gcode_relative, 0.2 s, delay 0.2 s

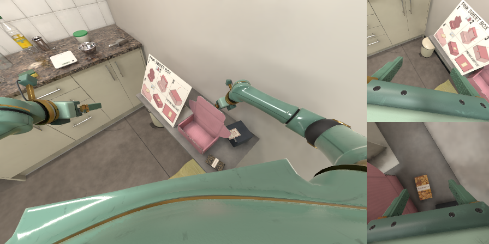R 500 -308 972, 36 5 -93, 20 -98 2, 91. L 454 316 1169, 71 -13 -69, -17 -98 0, 110. Base. Head -10 58. Camera 92 -12 1532, 52 -9 -85, -17 -98 0

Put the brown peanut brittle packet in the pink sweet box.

T1 G91 G1 X-6.4 Y8.9 Z-16.4 A-0.1 B-0.3 C1.3 S91.0
